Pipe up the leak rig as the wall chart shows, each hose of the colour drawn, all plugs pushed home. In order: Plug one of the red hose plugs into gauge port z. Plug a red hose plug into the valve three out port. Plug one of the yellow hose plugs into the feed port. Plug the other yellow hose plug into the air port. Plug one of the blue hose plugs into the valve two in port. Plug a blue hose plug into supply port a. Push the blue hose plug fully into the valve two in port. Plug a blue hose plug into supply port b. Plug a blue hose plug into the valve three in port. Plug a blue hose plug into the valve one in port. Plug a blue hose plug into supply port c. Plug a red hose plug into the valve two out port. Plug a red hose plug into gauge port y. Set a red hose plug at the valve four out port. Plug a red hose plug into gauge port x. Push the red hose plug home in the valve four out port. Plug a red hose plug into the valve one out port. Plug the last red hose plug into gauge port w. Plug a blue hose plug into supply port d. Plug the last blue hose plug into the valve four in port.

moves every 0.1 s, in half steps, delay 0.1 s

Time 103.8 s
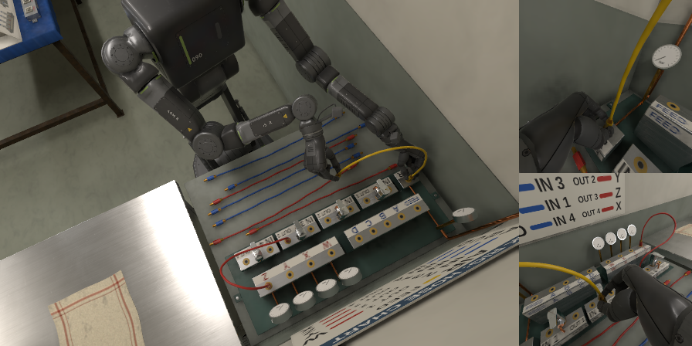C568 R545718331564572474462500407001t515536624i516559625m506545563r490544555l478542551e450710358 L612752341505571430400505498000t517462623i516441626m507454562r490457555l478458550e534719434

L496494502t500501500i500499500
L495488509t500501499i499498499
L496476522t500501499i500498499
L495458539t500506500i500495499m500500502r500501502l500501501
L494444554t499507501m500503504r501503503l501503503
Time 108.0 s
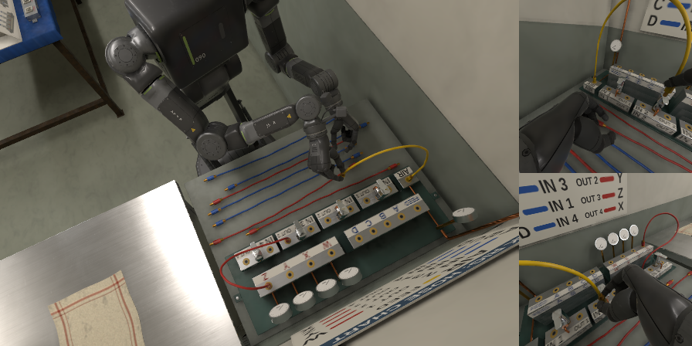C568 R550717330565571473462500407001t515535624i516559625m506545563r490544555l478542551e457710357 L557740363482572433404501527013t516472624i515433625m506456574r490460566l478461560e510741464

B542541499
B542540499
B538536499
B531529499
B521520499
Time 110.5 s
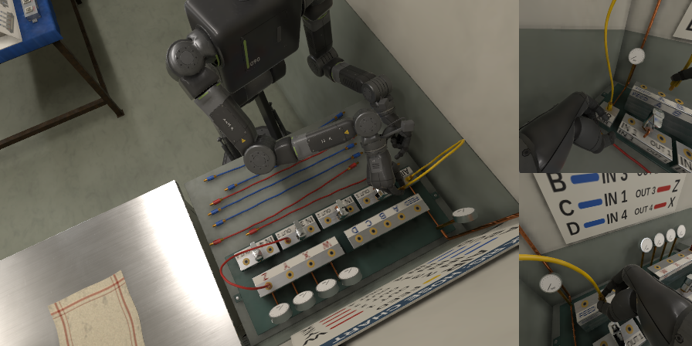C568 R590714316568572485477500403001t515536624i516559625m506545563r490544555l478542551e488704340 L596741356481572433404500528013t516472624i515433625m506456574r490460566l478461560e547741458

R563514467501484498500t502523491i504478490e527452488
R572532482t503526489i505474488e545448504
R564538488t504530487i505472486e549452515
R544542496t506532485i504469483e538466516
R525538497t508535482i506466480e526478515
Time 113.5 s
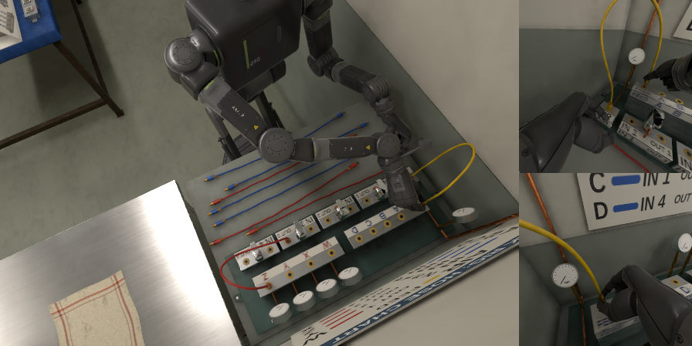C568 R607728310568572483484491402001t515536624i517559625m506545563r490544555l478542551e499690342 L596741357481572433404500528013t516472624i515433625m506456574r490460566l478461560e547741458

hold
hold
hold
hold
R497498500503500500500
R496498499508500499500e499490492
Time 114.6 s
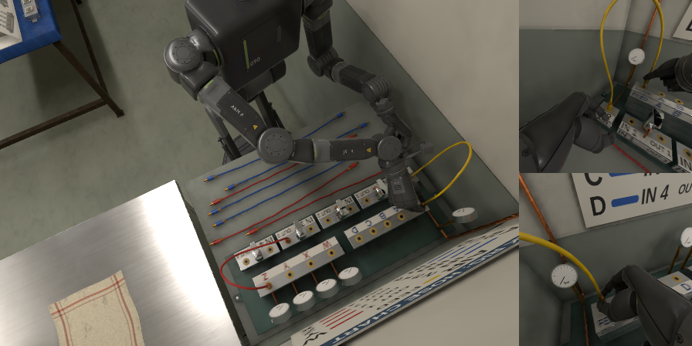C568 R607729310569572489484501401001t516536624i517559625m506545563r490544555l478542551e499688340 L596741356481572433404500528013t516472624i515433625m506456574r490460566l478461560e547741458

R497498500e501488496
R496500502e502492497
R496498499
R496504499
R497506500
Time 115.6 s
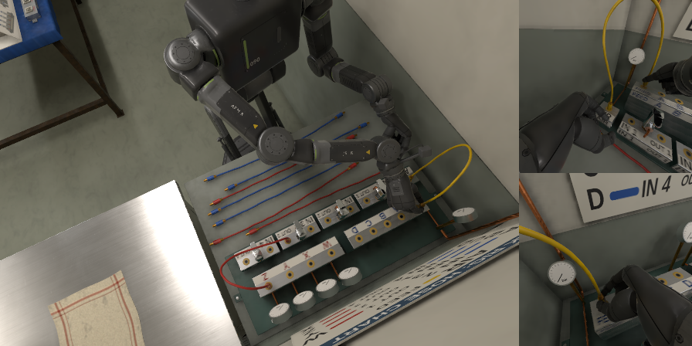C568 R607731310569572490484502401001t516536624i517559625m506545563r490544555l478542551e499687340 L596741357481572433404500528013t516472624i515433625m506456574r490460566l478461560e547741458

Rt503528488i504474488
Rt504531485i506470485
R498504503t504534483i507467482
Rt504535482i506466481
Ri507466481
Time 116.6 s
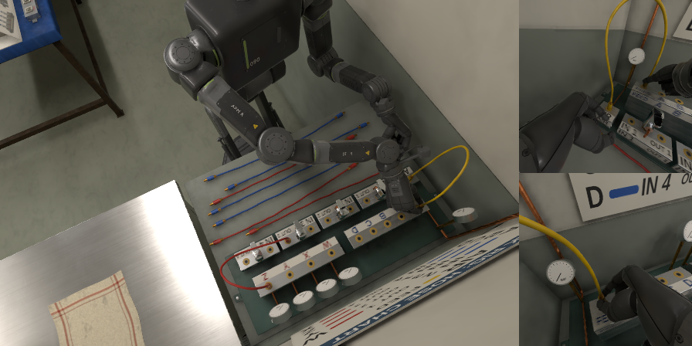C568 R606732310569571490484502401000t517537624i516559625m507545563r490544555l478542551e499687340 L596741357481572433404500528013t516472624i515433625m506456574r490460566l478461560e547741458

R498532509
R498536509
R498536509
R498530509
hold
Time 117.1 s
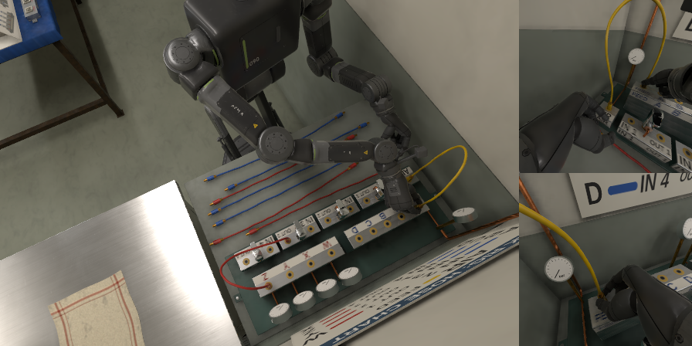C568 R606734310570571489484500401000t520538623i516560625m506545563r490544555l478542551e499689341 L595740357481572433404500528013t516472624i515433625m506456574r490460566l478461560e547741458

R499516504
R500506500
R501504498
hold
hold
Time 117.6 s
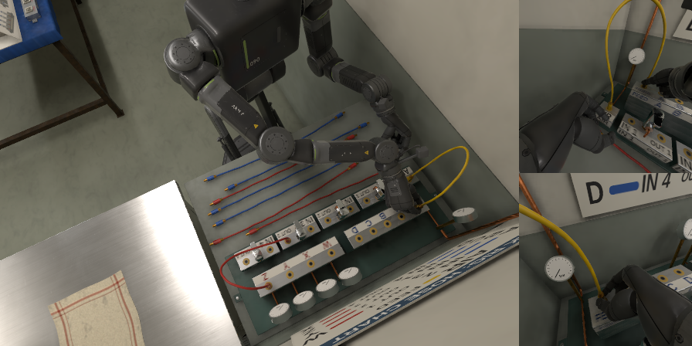C568 R606734311569572489484500401000t519539623i516560625m507545563r490544555l478542551e499689341 L596741357481572433404500528013t516472624i515433625m506456574r490460566l478461560e547741458

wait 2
Rt502534481i508462479
R499502502t500518493i503480493
R499498502t500499500i500500501
Ri500501500
R497496500t500499499i500501499
R489488502t500499500i500501499
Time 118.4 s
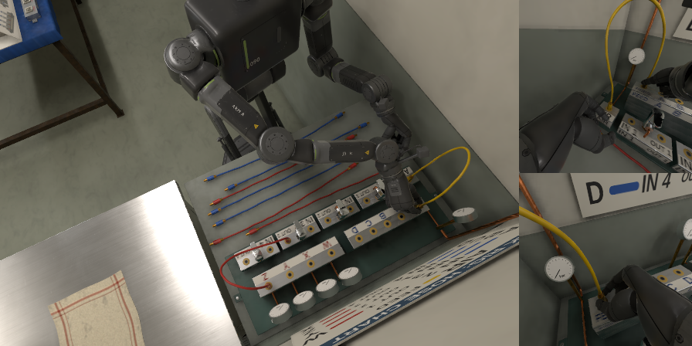C568 R606734310569572490484501401002t519536624i515562626m507545563r490544555l478542551e499689341 L596741357481572433404500528013t516472624i515433625m506456574r490460566l478461560e547741458

R478476503t500497500i500502500e478490473
R460458507t498492501i500505500m500500502r500499502l500499501e463484457
R446448509t497492501i500504500m500499507r500498506l501498505e452482448
R433458509i500501500m500499505r500496506l500498504
R424476510t498498500m500497505r500498506l501498506
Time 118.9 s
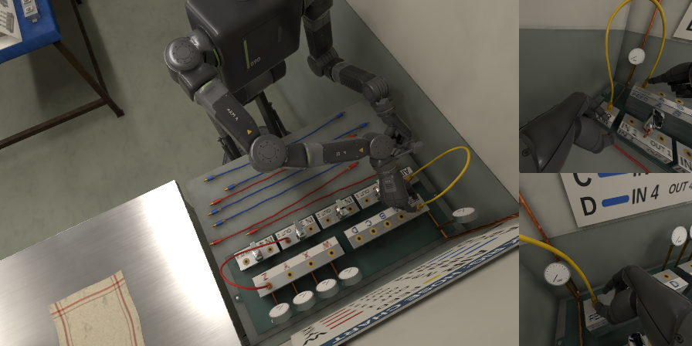C568 R598726312569572490484501401012t517529624i515567626m507544567r490542559l479540554e489686330 L596741357481572433404500528013t516472624i515433625m506456574r490460566l478461560e547741458

R412488513m500498504r500501503l500499504
R401490515t499500500r500501503l501500504
R394490517r500500502l500500502e414502457
R394488517m500501502e415498463
R395488516r500499501e416498469
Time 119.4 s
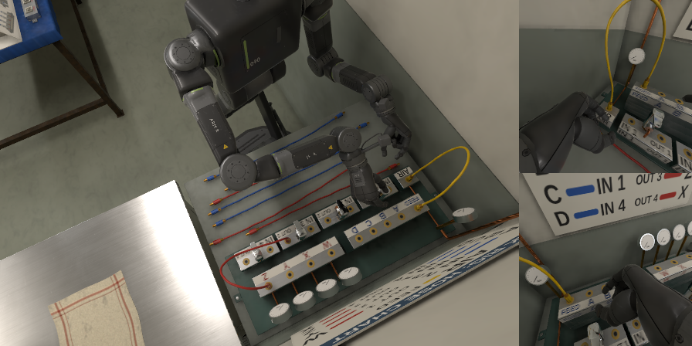C568 R576723315569572490484501401012t516528624i515566626m507542572r490541565l479539559e473687321 L596741356481572433404500528013t516472624i515433625m506456574r490460566l478461560e547741458

R397488517500500500500e414500475
R405490516m500501501e422498481
R419492514e433496486
R448496508
R474496505
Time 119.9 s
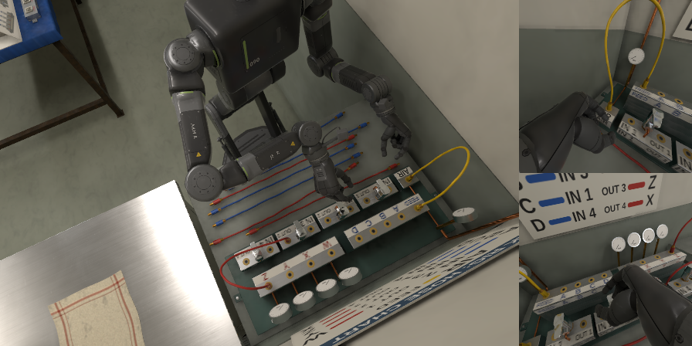C568 R552720319569572490484501401012t516528624i515566626m507543574r490540566l478539559e453687314 L596741356481572433404500528013t516472624i515433625m506456574r490460566l478461560e547741458

hold
hold
hold
hold
hold
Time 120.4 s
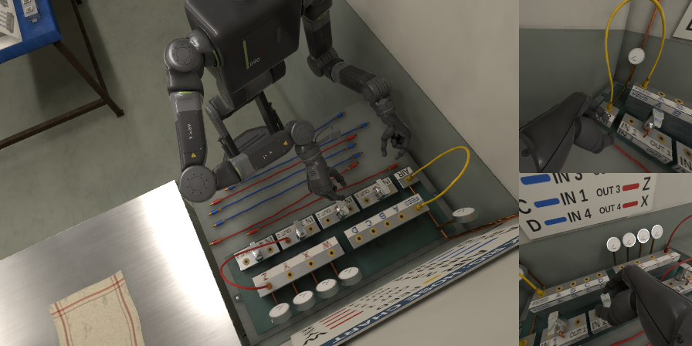C568 R548720319569572490484501401012t516528624i515566626m507543574r490540566l478539559e450687314 L596741356481572433404500528013t516472624i515433625m506456574r490460566l478461560e547741458

R500498503
hold
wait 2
B498497505
B491489519
B482477537
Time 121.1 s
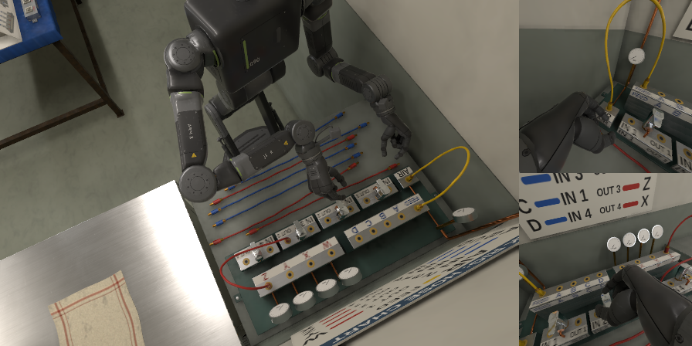C568 R549720319569572490485501401012t516528624i515566626m507543574r490540566l478539559e450687314 L596741357481572433404500527013t516472624i515433625m506456574r490460566l478461560e546741458

R489496501 B476468551
B473464557
B475467552
B481476538
B491487520
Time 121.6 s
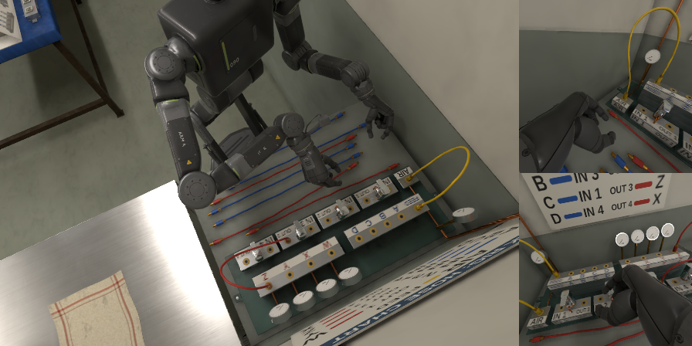C568 R545719331570571502501501400012t516528624i515566626m507543574r490540566l478539559e450687309 L585740376493572431401501511013t516472624i515433625m506456574r490460566l478461560e521741468

hold
hold
hold
hold
hold
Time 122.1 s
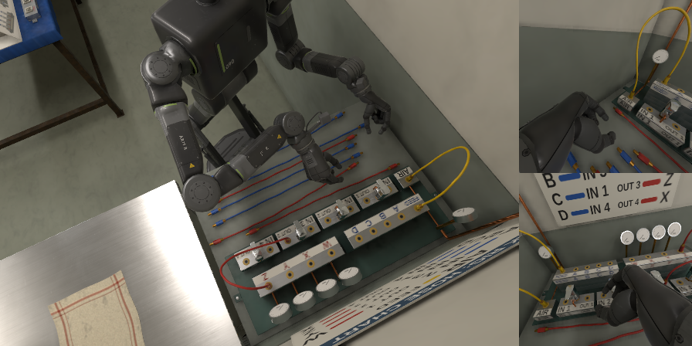C568 R548720333569572504505501400012t516528624i515566626m507543574r490540566l478539559e451687308 L586741380495572431400500507013t516472624i515433625m506456574r490460566l478461560e516741469

hold
hold
hold
hold
hold
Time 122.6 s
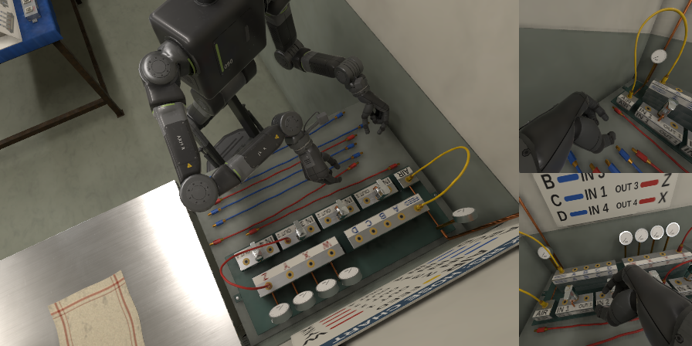C568 R546720333569572504505501400012t516528624i515566626m507543574r490540566l478539559e451687308 L585741379495572431400500507013t516472624i515433625m506456574r490460566l478461560e516741469

R478504495498498510500t500501500i500497500 L496500498508504493500e519496510
R454512489494496521500t500506499i500493498m500500499r500500499l501500499 L492502494516510488500t500493499i501507499m500500499r500500499l501500499
R435518482492494531500t499501500i499499500m499500501r500500501l501500500 L491502492521514485500t500499500i500502500m500500501l501500500
R429522482490492535500r500500501 L489504491525516483500t500493498i501507498m500500499l500500499
R426524482492492536500i500503501l500500501e463476484 L491504489527516482500t499502501i499498501m500500501l500500501
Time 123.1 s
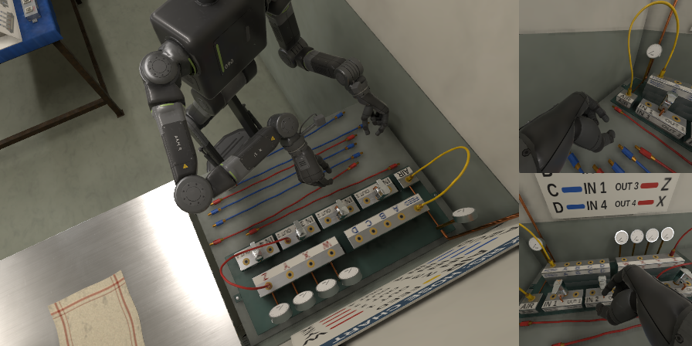C568 R538723331559580503508498400007t515531624i515562625m506543573r490540565l479539559e447685306 L584742378496578438401506514007t516469624i516437625m506456574r490460566l479461559e520740470

R423526481492492536500i500501500e465474487 L490506488528516481500
R425524480492492536500 L491506489527516479500
R426526482490492538500 L489506491528518481500i500499500
R426524482490492538500 L488504489527518482500
R426526482490492538500 L488506489527516482500
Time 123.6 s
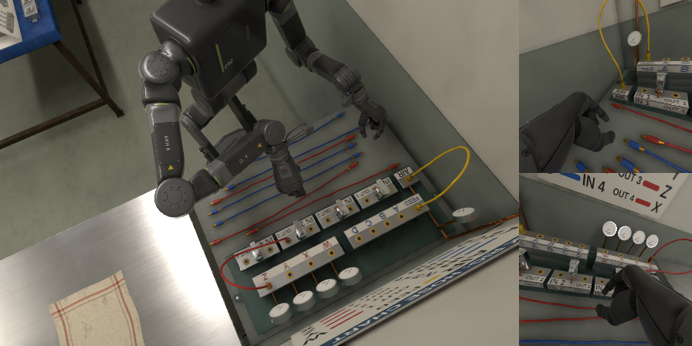C568 R518730325531595499516494401010t515529624i515565626m506543575r490540566l479539560e437680302 L582744376503591460406517531010t515471625i515435626m506457574r490460566l479461560e527738469

R426526482490492538500 L488506489526516481500
R426526482490492538500e475488495 L490506488526516481500
R426526482492492536500e476488497 L488508489527516482500
R428528483492494536500e479492497 L488508489527518482500
R428528483490494538500 L489508491527518482500
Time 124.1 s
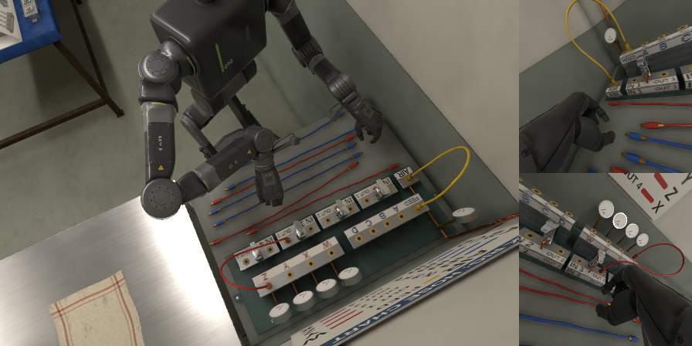C568 R497738319498600492526492404010t515529624i515565626m506543575r490540566l479539560e430677301 L579746374515597482416522549010t515471625i515435626m506456574r490460566l479461560e532736465

R428526483489492536500 L489508491527516479500
R426528482490492538500 L488510489528516481500
R425530483492492536500 L488508489527516482500
R426530485492492536500 L488508489527516482500
R425530483490492538500e487502500 L488510489526518481500e517488486
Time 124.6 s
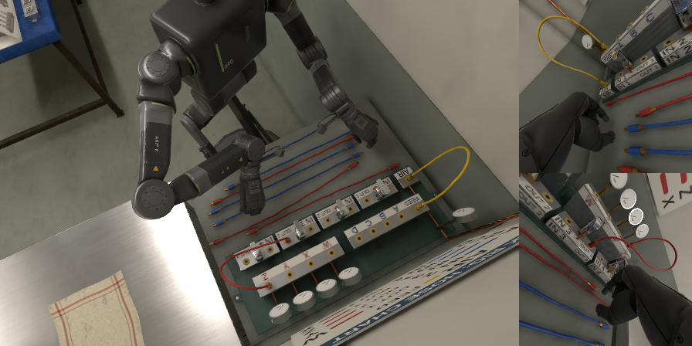C568 R477746314467593482535494406010t515529624i515565626m506543575r490540566l479539560e424677301 L577749371530595503428520566010t515471625i515435626m506456574r490460566l479461560e536734461

R428530483489492536500e490502501 L488512492526518481500e517488486
R429528482490492535500e489504502 L491512492527516482500
R434526485492494533500 L488512492527516482500
R443522489492494528500 L488512492527516482500
R464514494494496518500 L488512492527518482500
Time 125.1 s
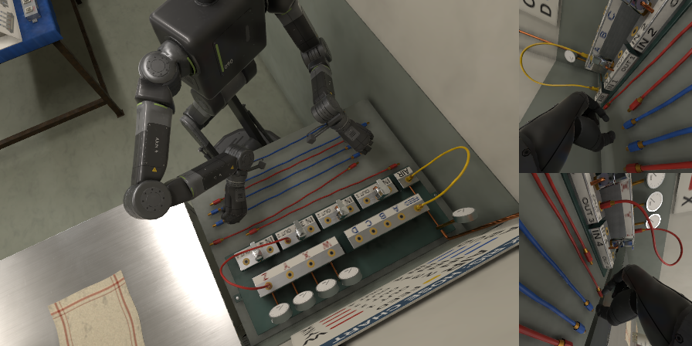C568 R455754308440574470543499410010t515529624i515565626m506543575r490540566l479539560e420679302 L574752369549584521444512582010t515471625i515435626m506456574r490460566l479461560e540731455

R483506499498498510500 L491512492527516482500
R496500501 L491512492523514483500
L492510494519512486500
L493506498513510491500
hold
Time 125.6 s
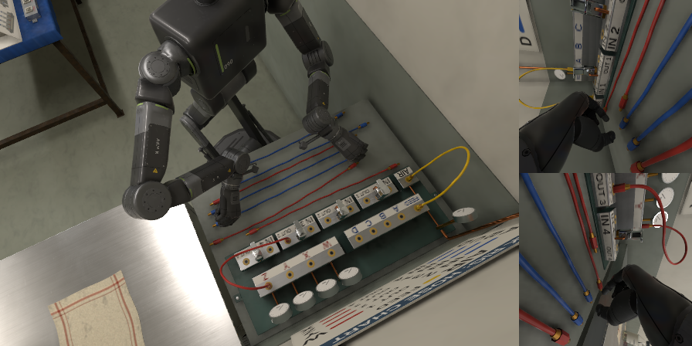C568 R451755307435569468545501410010t515529624i515565626m506543575r490540566l479539560e420680302 L573755367563572530455502589010t515471625i515435626m506456574r490460566l479461560e540730452

hold
L501498502500500500500
hold
hold
hold
hold
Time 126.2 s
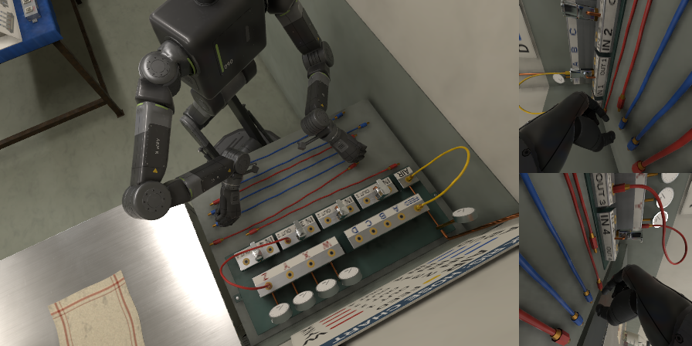C568 R451755307436570468545501410010t515529624i515565626m506543575r490540566l479539560e420680302 L572755367565569531457500590010t515471625i515435626m506456574r490460566l479461560e541730451

L501500504
R501496504 L504500505
hold
hold
hold
R498514501 L497514503
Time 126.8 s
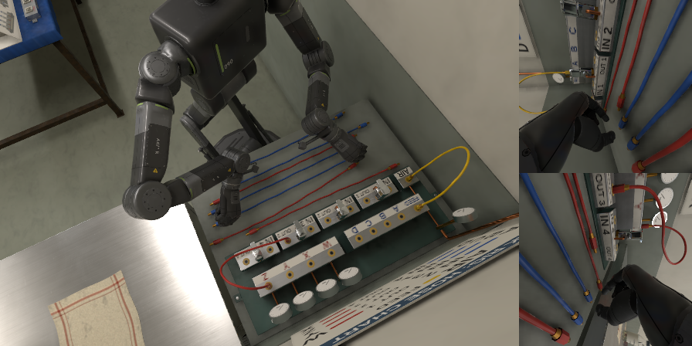C568 R451755307436570468545500410010t515529624i515565626m506543575r490540566l479539560e420680302 L573755367565570531457500590010t515471625i515435626m506456574r490460566l479461560e541729451

R498528501 L494528505
R500532503 L495534504
R500528503 L500528503
R500522503 L500522503
R500514503 L500516503
